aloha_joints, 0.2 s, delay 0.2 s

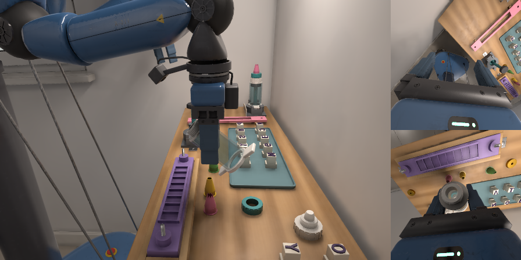R joints 33 -9 108 1 -99 -6, 330 -376 115, 0 1 -100, 46 89 1, 50. L joints -6 -8 126 3 -107 -162, 402 171 218, 18 -6 -98, 18 -98 10, 94. Torso joints 845. Base. Camera 170 -747 312, 31 88 -37, 93 -35 -5
[-0.107, -0.145, 2.192, 0.047, -1.861, -2.826, 1.00, 0.578, -0.162, 1.891, 0.009, -1.733, -0.098, 0.53, 0.845, 0.000, 0.000, 0.000]

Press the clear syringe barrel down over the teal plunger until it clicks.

[-0.109, -0.145, 2.191, 0.047, -1.862, -2.825, 1.00, 0.415, -0.191, 1.966, 0.006, -1.778, 0.343, 0.39, 0.845, 0.000, 0.000, 0.000]
